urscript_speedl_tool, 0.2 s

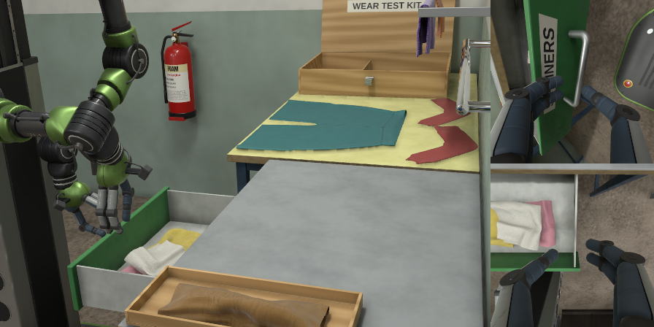R -287 522 1143, -1 100 0, -24 0 -97, 40, tips 0 -29 146, 12 28 147, -12 28 147. L -394 662 1412, 67 71 -22, -67 70 22, 27, tips 0 23 145, 12 -22 146, -12 -21 146. Base. Camera 1405, -2 34 94, 100 5 0

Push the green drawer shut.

speedl(in_tool([0.000, 0.000, 0.000, 0.00, 0.00, 0.00]), a=5) # right
rq_move(174) # right
set_thumb([0.000, 0.000, 0.000]) # right
set_index([0.000, 0.000, 0.000]) # right
set_middle([0.000, 0.000, 0.000]) # right
speedl(in_tool([0.016, 0.041, 0.074, 0.26, 0.02, 0.02]), a=5) # left
rq_move(199) # left
set_thumb([0.000, 0.000, 0.000]) # left
set_index([0.000, 0.000, 0.000]) # left
set_middle([0.000, 0.000, 0.000]) # left
set_base([0.000, 0.000, 0.00])
